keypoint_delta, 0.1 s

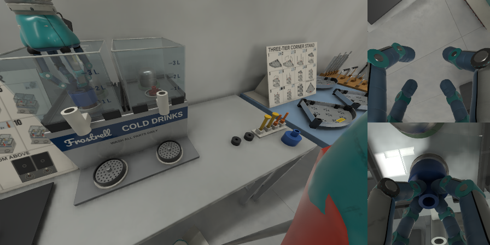R -258 119 288, -1 100 1, 86 1 -51, 13, tips 0 -13 121, 13 0 122, 0 14 122, -14 0 122. L -458 161 -195, -1 100 1, 79 0 62, 45, tips 0 30 123, 29 0 123, 0 -29 123, -29 0 123. Base. Head -38 40. Camera 1104, 0 64 77, 100 0 0

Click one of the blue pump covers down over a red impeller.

R501500500511501493488501506t500517490i476500484m500474482r524500484 L500500500503500503496500497i501500500m500499500r499500500 B500500500
